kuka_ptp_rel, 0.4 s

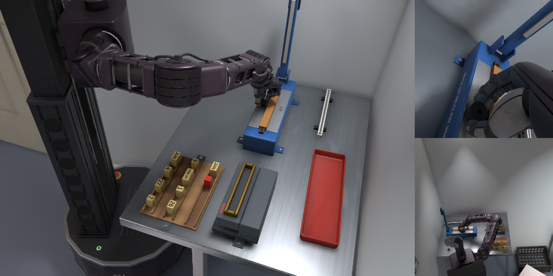R joints 115 45 -123 106 105 -34 -4, 503 -95 80, 0 0 -100, 56 83 0, 21, tips 13 22 104, 20 56 105, 5 56 105, -9 34 56, -18 33 50. Torso joints 563. Base. Camera 350 -996 778, 0 73 -68, 100 1 0

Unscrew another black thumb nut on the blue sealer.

PTP_REL {A1 -6.36, A2 0.73, A3 8.09, A4 -5.67, A5 11.01, A6 -7.55, A7 -22.24}
GRIP(3.1)
SET_thumb({thumb_x 3.1, thumb_y 26.0, thumb_z -10.9})
SET_index({index_x -2.0, index_y -12.2, index_z -3.9})
SET_middle({middle_x -1.0, middle_y -11.3, middle_z -5.0})
SET_ring({ring_x 0.0, ring_y 0.0, ring_z -3.3})
SET_little({little_x 1.2, little_y -0.2, little_z -2.7})
